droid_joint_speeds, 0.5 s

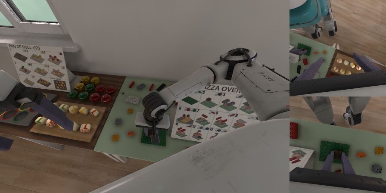R joints 83 36 -106 130 -108 79 -56, 296 -115 31, 1 -1 -100, 46 89 -1, 30. L joints 120 54 -90 127 -62 98 -105, 314 200 283, 0 0 -100, 0 100 0, 128. Torso joints 308. Base. Head -20 50. Camera 141 -26 533, 61 -22 -76, -34 -94 0

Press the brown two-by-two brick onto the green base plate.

[0.05, 0.01, 0.04, 0.03, 0.07, 0.04, 0.00, 0.85, 0.00, 0.01, 0.00, 0.01, 0.00, 0.00, 0.00, 0.00, 0.001, 0.000, 0.000, 0.000, 0.00, 0.00]
